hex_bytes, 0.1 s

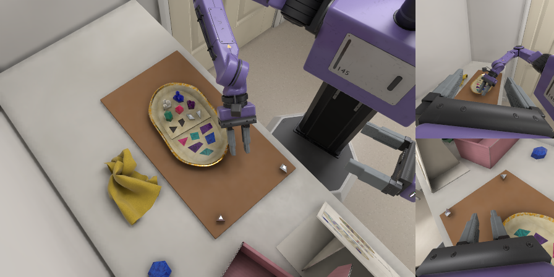R 97 851 368, 13 68 -72, -98 0 -18, 28. L 302 591 260, -84 7 54, 54 18 82, 94. Camera 928, 1 91 42, 100 -1 0

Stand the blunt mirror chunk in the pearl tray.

8477128479207FC6F3B2B800800800800800800000
